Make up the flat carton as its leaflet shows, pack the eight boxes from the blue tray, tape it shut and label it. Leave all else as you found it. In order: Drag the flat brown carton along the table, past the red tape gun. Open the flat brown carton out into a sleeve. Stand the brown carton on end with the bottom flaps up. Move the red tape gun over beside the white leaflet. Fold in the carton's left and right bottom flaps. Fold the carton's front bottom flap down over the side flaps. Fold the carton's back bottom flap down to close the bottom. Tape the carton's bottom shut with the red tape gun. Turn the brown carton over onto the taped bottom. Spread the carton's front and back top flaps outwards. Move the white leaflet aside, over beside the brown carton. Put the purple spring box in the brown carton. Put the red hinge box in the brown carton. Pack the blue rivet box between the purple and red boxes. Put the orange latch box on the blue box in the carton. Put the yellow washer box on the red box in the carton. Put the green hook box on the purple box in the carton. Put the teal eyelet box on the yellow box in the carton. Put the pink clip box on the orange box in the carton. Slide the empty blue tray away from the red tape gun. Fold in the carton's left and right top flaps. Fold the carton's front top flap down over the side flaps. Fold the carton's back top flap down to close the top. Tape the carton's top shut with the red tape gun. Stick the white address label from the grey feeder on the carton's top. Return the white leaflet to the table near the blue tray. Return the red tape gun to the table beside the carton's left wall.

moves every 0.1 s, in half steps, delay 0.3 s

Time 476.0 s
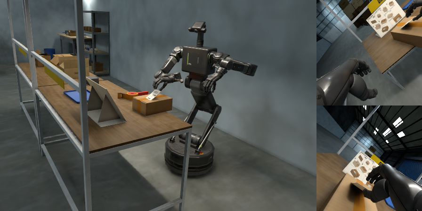C519 R506630740445576465439435456023t515529625i521567625m504566625r488568621l473569609e513625839 L597614685494600495589508546052t515487625i521420625m504419625r487419622l473417610e685581741

Rt500505500i500495500m500495500r500496500l500495500
Rt500505500i500495500m500495500r500496500l500494500
Rt500505500i500494500m500495500r500496500l500494500
Rt500505500i500494500m500494500r500496500l500494500
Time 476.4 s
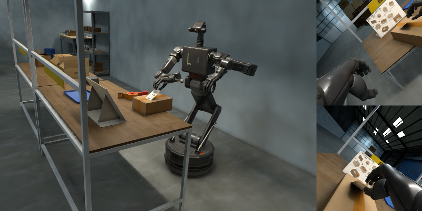C519 R506630740445576465439435456010t515535625i521560626m504560626r488563621l472563609e513625839 L597614685494600495589508546052t515487625i521420625m504419625r487419622l473417610e685581741

Rm500497500r500496500l500495500
Rt500506498i499498499m500500499r500491500l500496500
Rt501511495i499496497m500499498
Rt501515494i499494497m500497498
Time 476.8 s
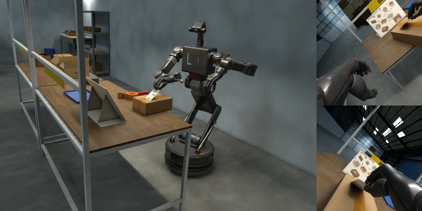C519 R506630740445576465439435456000t515540625i521554626m504554626r488558621l472556610e513625839 L597614685494600495589508546052t515487625i521420625m504419625r487419622l473417610e685581741

Rt501513495i500493497m500496498
Ri500492497m500495498l500499500
R499494501501500499500
R496490501502500496500i499492497
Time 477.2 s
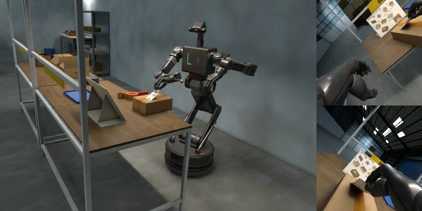C519 R506630740445576465439435456000t515542624i521554625m504554625r488550621l472552610e513625839 L597614685494600495589508546052t515487625i521420625m504419625r487419622l473417610e685581741

R493486498503500494500
R493486498503500494500
R493486498503500494500
R493488498503500494500
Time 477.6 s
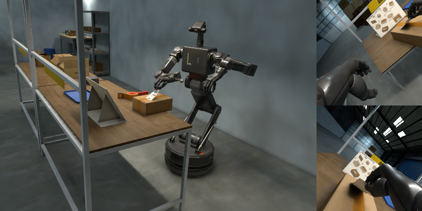C519 R505629740446576465438436455000t515543624i521554625m504554625r488549621l472551610e513624839 L597614685494600495589508546052t515487625i521420625m504419625r487419622l473417610e685581741

R492488497505500493500e493486490
R492488497505500493500e493484490
R490488498503500494500
R490488498503500494500
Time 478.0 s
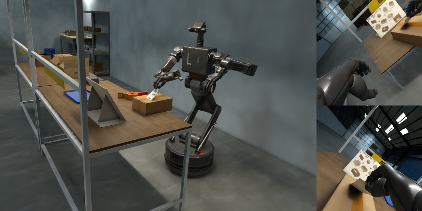C519 R504627739449579467435439454000t515543624i521554625m504554625r488549621l472551610e513623837 L597614685494600495589508546052t515487625i521420625m504419625r487419622l473417610e685581741

R492490497503500494500
R490490495503500494500
R490490495503500494500
R492490497505500493500
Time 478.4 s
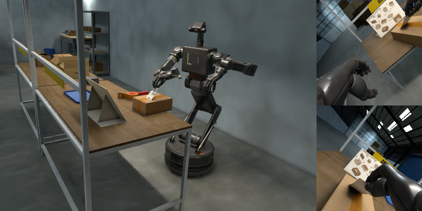C519 R502625738452582469433443452000t515543624i521554625m504554625r488549621l472551610e512620836 L597614685494600495589508546052t515487625i521420625m504419625r487419622l473417610e685581741

R492490497505500493500e507498490
R489490497503500494500e513502491
R490492495503500494500e516506491
R492490497503500494500e516504491
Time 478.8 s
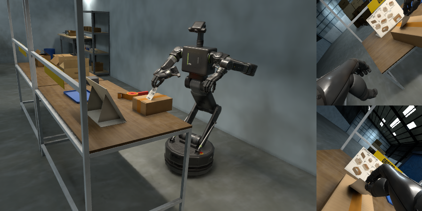C519 R501624737456585472431448451000t515543624i521554625m504554625r488549621l472551610e511619834 L597614685494600495589508546052t515487625i521420625m504419625r487419622l473417610e685581741

R490492498503500494500e516504491
R489492497503500494500e516502491
R489492497503500494500e516500488
R490492495503500494500e515500486
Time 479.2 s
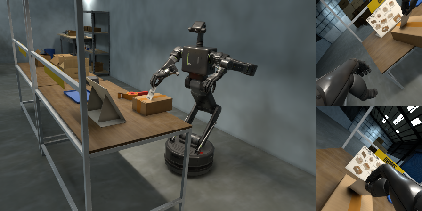C519 R499623735460588474428452449000t515543624i521554625m504554625r488549621l472551610e514619833 L597614685494600495589508546052t515487625i521420625m504419625r487419622l473417610e685581741

R489492497503500494500e515500486
R489494497503500494500e515498486
R489494497503500494500e515496486
R489494497503500494500e515494486
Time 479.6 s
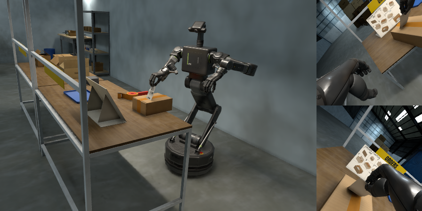C519 R497621734463590476427456448000t515543624i521554625m504554625r488549621l472551610e517620831 L597614685494600495589508546052t515487625i521420625m504419625r487419622l473417610e685581741

R489494497503500494500e513494485
R489494497503500494500e513494485
R493492498503500494500e510494488
R497488500
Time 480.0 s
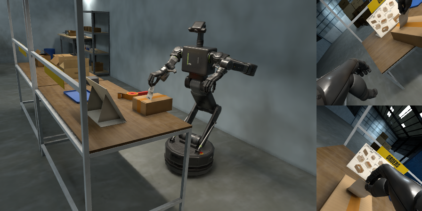C519 R495621733467592479425461447000t515543624i521554625m504554625r488549621l472551610e520619828 L597614685494600495589508546052t515487625i521420625m504419625r487419622l473417610e685581741

R500486503
R501486504
R503484506
R503484506
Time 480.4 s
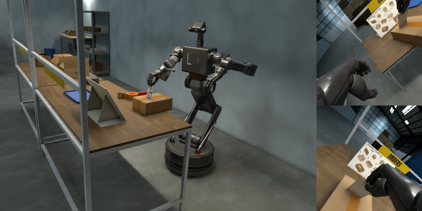C519 R494620732470594481424465446000t515543624i521554625m504554625r488549621l472551610e521618826 L597614685494600495589508546052t515487625i521420625m504419625r487419622l473417610e685581741

R503484503
R503486503
R501486504
R503486506
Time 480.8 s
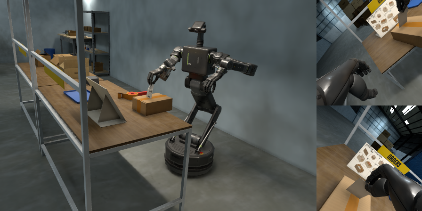C519 R494617733470593481424464446000t515543624i521554625m504554625r488549621l472551610e521617826 L597614685494600495589508546052t515487625i521420625m504419625r487419622l473417610e685581741

R501486504
R501486504
R501488504
hold
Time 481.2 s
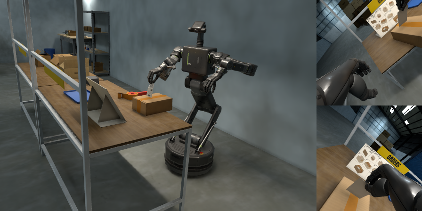C519 R494615733470593481424464446000t515543624i521554625m504554625r488549621l472551610e521616825 L597614685494600495589508546052t515487625i521420625m504419625r487419622l473417610e685581741

hold
hold
R507496505494500508500 L458502511500512503500t500495500i500505500m500505500r500505500l500504500
R517498506486498518500e488516519 L417508519498522504500
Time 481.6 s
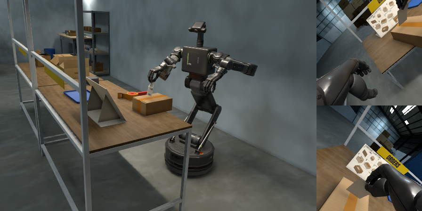C519 R495613733470593481424465446000t515543624i521554625m504554625r488549621l472551610e521616825 L597614685494600495589508546052t515487625i521420625m504419625r487419622l473417610e685581741

R520502507483498523500e476516527 L390514525500528506500t500495500i500505500m500505500r500505500
R517504509482498522500e473510527 L390512525498528504500t500495500i500505500m500505500r500505500l500503500
R518500508484498521500e485512522 L390512525500530506500t500495500i500504500m500505500r500505500l500504500
R521500508484498521500e495516518 L393512525500530506500t500495500i500504500m500505500r500505500
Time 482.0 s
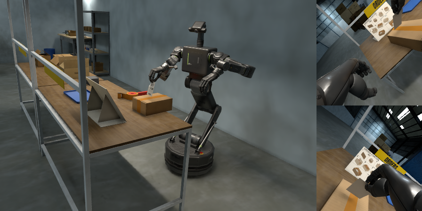C519 R497613733463590475427456448000t515543624i521554625m504554625r488549621l472551610e520617826 L587615687491600496592510537044t515483625i521424625m504423625r487423622l473421609e680584738

R522502507484500521500t500511496i499492497 L396512525500528506500t500495499i500504500m500505500r500505500l500504500
R522502507482498522500 L394512524498528504500t500495499i500504500m500505500r500505500l500504500
R520500507483498523500 L393512525497528506500t500495500i500504500m500505500r500505500l500504500
R518502508485498522500 L393516528500528506500i500504500m500505500r500505500l500504500
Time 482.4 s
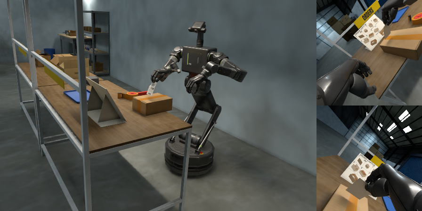C519 R500613734451580465435440453000t515543624i521554625m504554625r488549621l472551610e516620832 L565618692487599498598513518033t515477625i521429625m504429625r487429622l473425609e663590732

R517500506484500521500 L397518530500528506500t500497500i500504500m500505500r500505500l500505500
R520502507482500522500 L399524535500528503500t500496500i500504500m500505500r500505500l500505500
R518506505482498522500 L402528538499526501500t500496500i500504500m500505500r500505500l500505500
R517516506484498521500 L402530541499526501500t500496500i500505500m500505500r500505500l500505500
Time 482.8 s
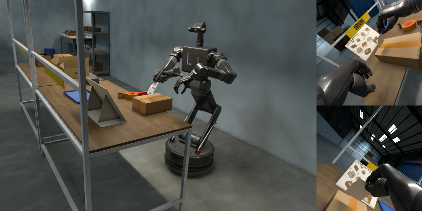C519 R503613734440567456446426460000t515543624i520554625m504553625r488549621l472551610e517624835 L543622697484599501599516498022t515472625i521434625m504436625r487435622l473430609e643595730

R511542506491500514500 L405532544499524501500t500496500i500505500m500504500r500504500l500505500
R507558505495500507500 L412530543499524501500t500495500i500505500l500506500
R503546503 L441520530500516500500t500499500i500501500
Lt501491497i500504498m500503499
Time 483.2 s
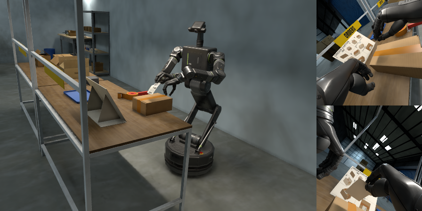C519 R506615734431552449458415469000t515543624i520554625m504553625r488549621l472551610e518627838 L523628704483599504596517479012t515468624i521439625m504442625r487442622l473436610e622596732

Lt500498500i500501500m500501500
Lt500493498i500503499m500502499
L503498503t501488496i499506498m501503499
Lt499502501i500500501m500499501
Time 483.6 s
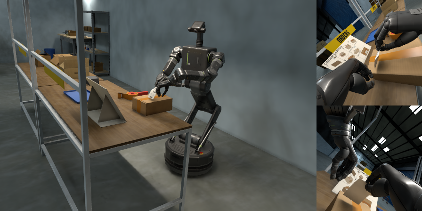C519 R507623735430550448460413470000t515543624i520554625m504553625r488549621l472551610e520630840 L513632709484599506594517471002t516461623i521444624m504445625r487443622l473441610e607595737

R500500503 L497498506m500498501
R500510503e499498499 L488500514499502499500e491492502
R504522502500502500500e503500497 L479502525499506499500
R504528504500504500500 L473502533499508499500
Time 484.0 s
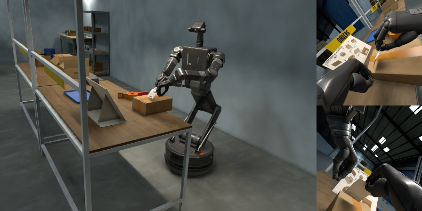C519 R507623735431550449460414470000t515543624i520554625m504553625r488549621l472551610e520630840 L513632709484599506594517471000t515458623i521445625m504445625r487443622l473441609e608596737

R508530506 L470502536499508499500
R512528510501502499500 L472502534499508499500
R515524513502500496500 L472502534499508499500
R515524513503500494500 L472502534499508499500
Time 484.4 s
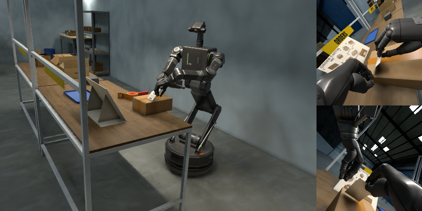C519 R508628735430550450459414470000t515543624i520554625m504553625r488549621l472551610e520631840 L509633713485599506593516467003t514462624i521444626m504444625r487443622l473441609e605595738

R512526513503500494500 L472502534499506499500
R511528512504500496500 L473508533499506499500
R511528512503500494500 L479516530499504499500
R509530510503500494500 L485524528
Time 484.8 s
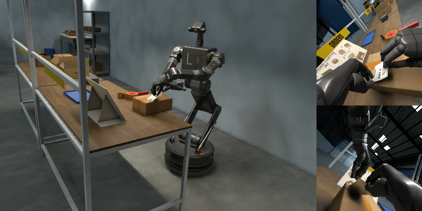C519 R511633737431553451457415469000t515543624i520554625m504553625r488549621l472551610e523633841 L503634719486599506591515462003t514462624i521444626m504444625r487443622l473441609e599594741

R507528507503500494500 L492530524
R504518504 L498532515
R503506503 L501528507
Rt501511496i500492497r500498499 L500522503
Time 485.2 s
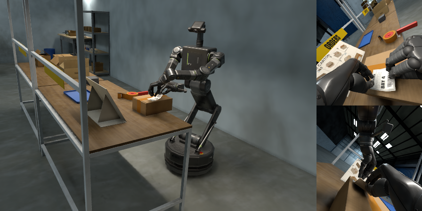C519 R513640738433557452454418467000t515543624i520554625m504553625r488549621l472551610e525636843 L499638725487599506591514460003t514462624i521444626m504444625r487443622l473441609e595595744

L499516501
L500512503
L503510503500502500500
L503512503
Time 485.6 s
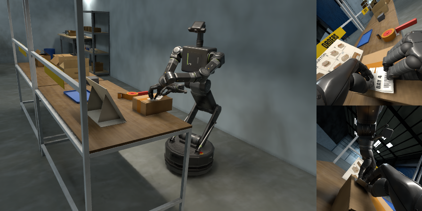C519 R513641739433558452453418467000t515542624i521554625m504553625r488550621l472551610e526636844 L499643726487599506591514460003t514462624i521444626m504444625r487443622l473441609e594598745

hold
Lt501503501
hold
Lt501504501
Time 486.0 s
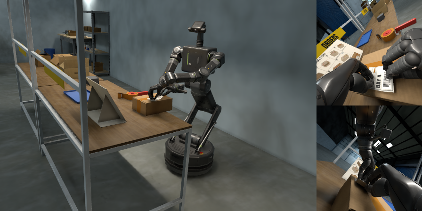C519 R513641739433558452453418467000t515542624i521553625m504553625r487549621l472551610e526636844 L499644725487599506590514459002t515461624i521444626m504444625r487443622l473441609e594598746

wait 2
Lt501504501
R501498501 Lt501505501
hold
L501510504
Lt501505502
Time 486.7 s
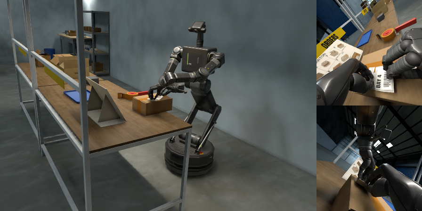C519 R513641739433558452453418467000t515542624i521553625m504553625r487549621l472551610e526636843 L499644725487599506590514459002t515461624i521444626m504444625r487443622l473441609e593598746

hold
R501496501t500506498i500496499m500498499
R501494501t500501500i500499500m500499500r500500501
R501492501t500499500i500501500m500501500r500501500l500501500
R501490501t500499500i500502500m500502500r500502500l500502500 Lt501505502
R501490501t500498500i500503500m500503500r500503499l500503500
R501490501t500497500i500503500m500503500r500504500l500504500
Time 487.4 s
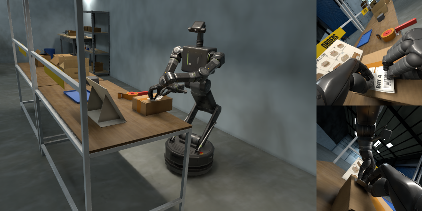C519 R513641739433558452453418467000t515541624i521554625m504553625r487549621l472551610e526636843 L499644726487599506590514459003t515462624i521444626m504444625r487443622l473441609e593598746

R503492503t501490499i500508500m500508500r500511500l500511500e494496497
R507494507t501483499i500513500m500513500r500516501l500517500 Lt501506501
R515494513t501483498r500513500l500511500
R527492521t500486498r500509500l501508500
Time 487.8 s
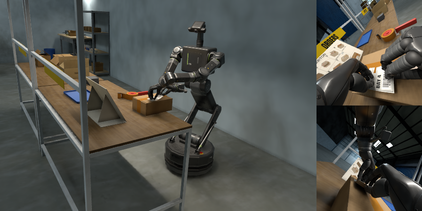C519 R513640738434558452453418467003t514538625i521556625m504556625r488552621l472554609e525636843 L499643726487599506590514459003t515462625i521444626m504444625r487443622l473441609e593598746

R534492526l501504500 Lt498504500
R538490527 Lt494503500
R532482523506498495500t499498500 Lt493502500
R514468512515498484500t500505502 Lt492502501
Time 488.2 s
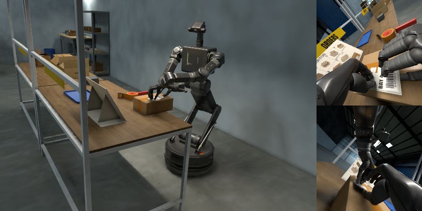C519 R514639740433557452453418467031t516522623i521569625m504568625r487568621l472568610e525636844 L499643726487599506590514459006t521465625i521444626m504444625r487443622l473441609e593598746

R501458504522494477500t500507502e491486487 Lt492502501
R500452500522492474500e490482480 Lt491502500
R500462500519494480500 Lt491503500
R501478501
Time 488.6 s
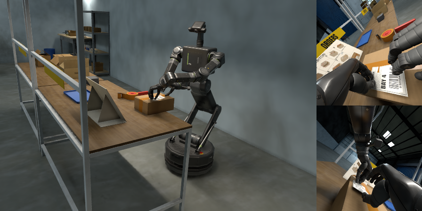C519 R521636744437562454450422463036t515518623i521569625m504569625r487570621l473571610e526638845 L499644726487599506590514459005t519464624i521444626m504444625r487443622l473441609e593598746

Lt493503500
R499498501500500500500 Lt493504500
hold
hold
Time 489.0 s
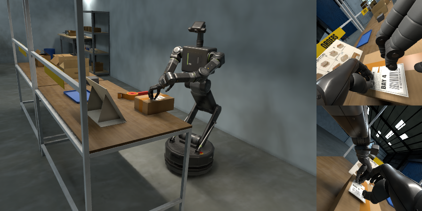C519 R521629744448576461442435452030t515524625i521569625m504569625r487570621l473571610e525635842 L499644726487599506590514459003t516462624i521444626m504444625r487443622l473441609e593598746

hold
Lt496505502
R512504510500500497500t500496500i500505500m500505500r500505500l500505500 Lt497505502
R544514533503502494500t500490500i500510500m500510500r500510500l500511500 Lt499505502
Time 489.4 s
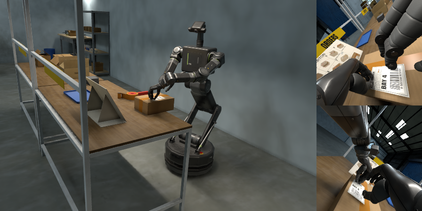C519 R521629744448576461442435452030t515524625i521569625m504569625r487570621l473571610e525635842 L499644726487599506590514459003t513462623i521444626m504444625r487443622l473441609e593598746

R573524553506502489500t500486500i500514500m500514500r500514500l500512500e529522511
R585528563508504488500m500511500e524514508 Lt501506501
R586530565509504486500r500506500l500506499e507500499
R582534563509504486500e500492489 Lt502506502
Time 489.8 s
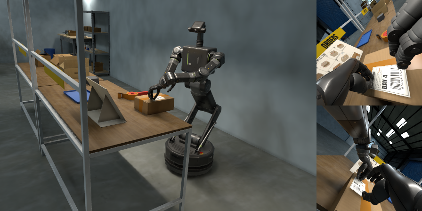C519 R527631748450578462440437451043t515518625i521576625m504576625r487577621l473579610e527636843 L499644726487599506590514459003t511462624i521444626m504444625r487443622l473441609e593598746

R574546557509504486500e507502496 Lt503506502
R552570542511504485500e519518515 Lt503506502
R529592522512502484500e534534537 Lt504507502
R505600506511502485500e542542551
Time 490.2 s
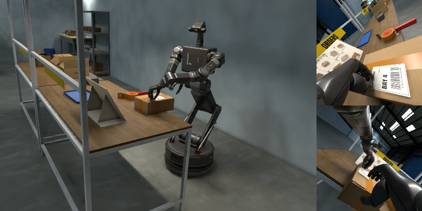C519 R544638761456584467433445450059t515510625i521584625m504584625r487585621l473587609e529638843 L499644726487599506590514459003t512462624i521444626m504444625r487443622l473441609e593598746

R489590494506500489500e546540553 Lt505507502
R472562482503500494500e530524535
R466538477 Lt506507502
R467514479
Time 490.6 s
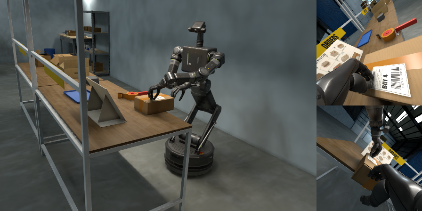C519 R549657765464590474427456447059t515510625i521584625m504584625r487585621l473587609e535643849 L499644726487599505590514459003t512462624i521444626m504444625r487443622l473441609e593598746

R474502483 Lt506508501
R471498483 L501512507
R467500479m500509501 L498512507
R467500479m501510501 L498510507
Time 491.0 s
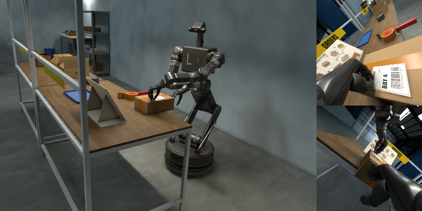C519 R544663761466590475427457447056t515510625i521584625m504578624r487585621l473587609e538646853 L499644726487599505590514459003t514462624i521444626m504444625r487443622l473441609e593598746

R467500479m501512501 L500510508
R465500480m501513501 L501510510
R465500480m500514501 L501512507
R467498479m500513501 L503510506
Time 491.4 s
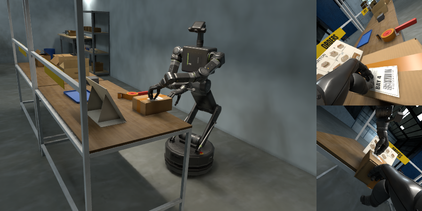C519 R539663757465590475427457447056t515510625i521584625m504578624r487584621l473587609e537645852 L498644727487599505590514459004t515463624i521444626m504444625r487443622l473441609e593598746

R467498479m500513501 Lt504506503
R468496480m500513501 L504510504
R467496479
R465496480 L506512503t503507502
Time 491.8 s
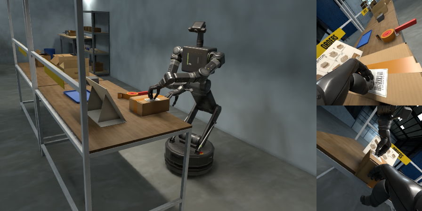C519 R534664754466590475427457447058t515509625i521584625m504582625r487585621l473587609e535644850 L498644728487599505590514459005t516464624i521444626m504444625r487443622l473441609e593599746

R471496483m499512500 Lt502507502
hold
R487496495
Rm500511499 Lt502509502
